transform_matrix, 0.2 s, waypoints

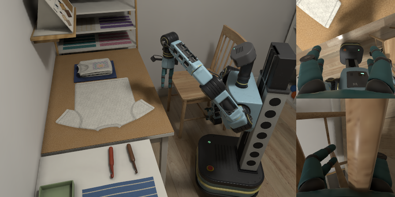R 131 -554 181, 27 -88 -38, -11 36 -93, 46, tips 19 -31 131, 19 31 132, -19 31 132, -19 -31 131. L 461 112 927, 0 0 -100, 0 -100 0, 112, tips 19 66 131, 19 -66 131, -19 -66 131, -19 66 131. Base. Camera 378 1233 1640, 13 -79 -60, -99 -17 0
right matrix: -0.957 -0.110 0.270 0.131 -0.292 0.363 -0.885 -0.554 0.000 -0.925 -0.380 0.181; gripper: 0.046; thumb: 0.019 -0.031 0.131; index: 0.019 0.031 0.132; middle: -0.019 0.031 0.132; ring: -0.019 -0.031 0.131
left matrix: 1.000 0.001 -0.003 0.461 0.001 -1.000 0.000 0.112 -0.003 0.000 -1.000 0.927; gripper: 0.112; thumb: 0.019 0.066 0.131; index: 0.019 -0.066 0.131; middle: -0.019 -0.066 0.131; ring: -0.019 0.066 0.131
base: 0.000 0.000 0.000

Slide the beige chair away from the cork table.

right matrix: -0.967 -0.095 0.237 0.135 -0.255 0.362 -0.896 -0.564 -0.001 -0.927 -0.375 0.182; gripper: 0.045; thumb: 0.019 -0.030 0.132; index: 0.019 0.030 0.131; middle: -0.019 0.030 0.131
left matrix: 1.000 0.001 -0.002 0.461 0.001 -1.000 0.001 0.112 -0.002 -0.001 -1.000 0.927
base: 0.005 -0.012 0.000
